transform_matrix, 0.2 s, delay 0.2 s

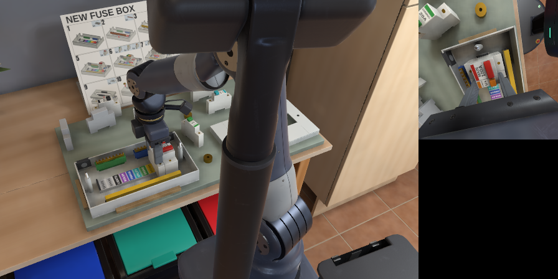R 396 154 87, 0 0 -100, -100 -10 0, 44. Camera -290 292 806, 66 -28 -70, -36 -93 3
matrix: 0.096 -0.995 -0.001 0.396 -0.995 -0.096 -0.003 0.154 0.003 0.001 -1.000 0.087; gripper: 0.044

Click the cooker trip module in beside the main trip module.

matrix: 0.096 -0.995 -0.003 0.396 -0.995 -0.096 -0.005 0.154 0.004 0.003 -1.000 0.087; gripper: 0.059
